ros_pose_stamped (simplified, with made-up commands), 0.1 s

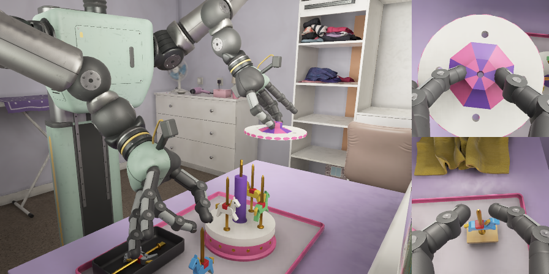R 646 -150 149, 81 10 -58, 13 -99 1, 18, tips 0 -20 144, 23 101 130, 0 16 145, -23 101 130. L 548 204 243, 56 14 -81, 17 -98 -5, 26, tips 0 23 144, 23 -88 141, 0 -21 146, -23 -77 145. Camera 951 -429 373, -69 68 -23, 70 71 0
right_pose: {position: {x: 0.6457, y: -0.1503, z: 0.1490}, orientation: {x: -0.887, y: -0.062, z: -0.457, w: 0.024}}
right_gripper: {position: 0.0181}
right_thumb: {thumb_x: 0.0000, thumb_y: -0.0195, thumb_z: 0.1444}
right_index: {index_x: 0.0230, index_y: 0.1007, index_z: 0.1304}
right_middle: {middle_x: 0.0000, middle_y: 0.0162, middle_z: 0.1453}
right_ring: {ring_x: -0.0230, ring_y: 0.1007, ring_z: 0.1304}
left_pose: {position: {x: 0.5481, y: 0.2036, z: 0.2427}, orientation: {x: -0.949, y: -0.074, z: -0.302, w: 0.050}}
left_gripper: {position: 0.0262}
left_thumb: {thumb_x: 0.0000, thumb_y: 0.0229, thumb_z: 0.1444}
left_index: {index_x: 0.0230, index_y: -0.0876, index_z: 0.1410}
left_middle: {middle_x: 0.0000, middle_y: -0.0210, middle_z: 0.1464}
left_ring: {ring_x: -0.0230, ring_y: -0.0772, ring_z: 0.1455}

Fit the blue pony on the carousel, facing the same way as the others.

right_pose: {position: {x: 0.6489, y: -0.1496, z: 0.1340}, orientation: {x: -0.886, y: -0.063, z: -0.459, w: 0.021}}
right_gripper: {position: 0.0180}
right_thumb: {thumb_x: 0.0000, thumb_y: -0.0195, thumb_z: 0.1454}
right_index: {index_x: 0.0230, index_y: 0.1027, index_z: 0.1294}
right_middle: {middle_x: 0.0000, middle_y: 0.0182, middle_z: 0.1463}
right_ring: {ring_x: -0.0230, ring_y: 0.1027, ring_z: 0.1294}
left_pose: {position: {x: 0.5482, y: 0.2037, z: 0.2429}, orientation: {x: -0.949, y: -0.074, z: -0.302, w: 0.050}}
left_gripper: {position: 0.0114}
left_thumb: {thumb_x: 0.0000, thumb_y: 0.0129, thumb_z: 0.1408}
left_index: {index_x: 0.0230, index_y: -0.0882, index_z: 0.1402}
left_middle: {middle_x: 0.0000, middle_y: -0.0052, middle_z: 0.1414}
left_ring: {ring_x: -0.0230, ring_y: -0.0771, ring_z: 0.1455}
